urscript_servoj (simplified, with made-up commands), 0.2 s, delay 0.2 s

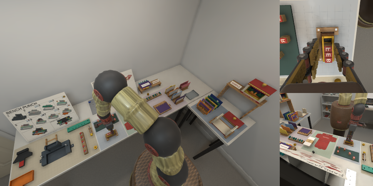R joints -19 22 38 99 2 21 107, 489 158 77, -1 1 -100, -100 1 1, 32. Torso joints 319. Camera 44 155 1007, 55 -34 -76, -52 -86 0
servoj([-0.3235, 0.3902, 0.6707, 1.7269, 0.0320, 0.3599, 1.8742])
rq_move(192)
set_torso([0.319])

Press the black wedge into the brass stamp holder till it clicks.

servoj([-0.1640, 0.4377, 0.6277, 1.6422, 0.0019, 0.4379, 1.4861])
